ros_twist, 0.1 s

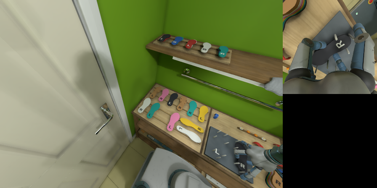R 391 -274 806, 3 0 -100, -1 100 0, 37, tips 0 -28 156, 97 0 156, 0 27 156, -109 0 150. Base. Camera 4 205 1496, 53 35 -77, 55 -83 0

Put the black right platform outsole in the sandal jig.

twist: {linear: {x: 0.000, y: 0.000, z: 0.000}, angular: {x: 0.00, y: 0.00, z: 0.00}}
gripper: {position: 0.023}
thumb: {thumb_x: 0.000, thumb_y: -0.040, thumb_z: 0.010}
index: {index_x: 0.000, index_y: 0.000, index_z: 0.000}
middle: {middle_x: 0.000, middle_y: 0.065, middle_z: 0.021}
ring: {ring_x: 0.000, ring_y: 0.000, ring_z: 0.000}
cmd_vel: {linear: {x: 0.000, y: 0.000}, angular: {z: 0.00}}
